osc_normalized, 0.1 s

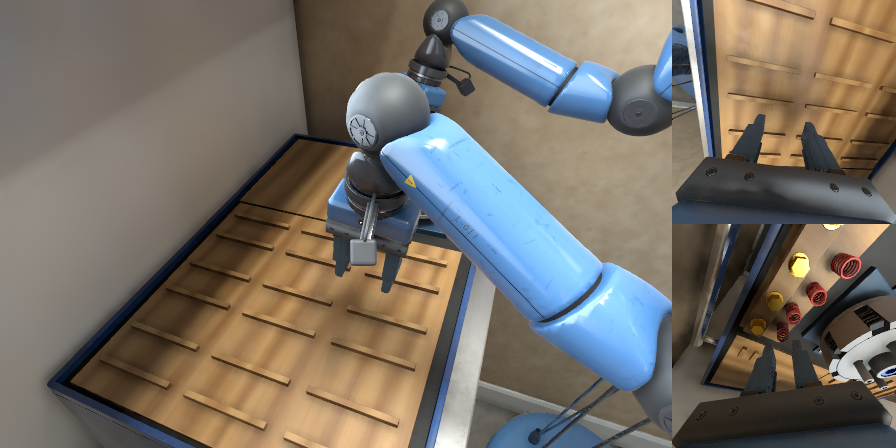R 570 -140 63, 18 31 -93, -86 51 0, 25. L 426 189 82, 14 -1 -99, 96 25 13, 52. Base. Camera 208 501 476, 49 -59 -64, -80 -60 -6

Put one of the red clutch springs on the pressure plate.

[-0.003, 0.001, -0.013, 0.000, 0.000, 0.000, 0.46, 0.000, 0.000, 0.000, 0.000, 0.000, 0.000, -0.10, 0.000, 0.000, 0.000]
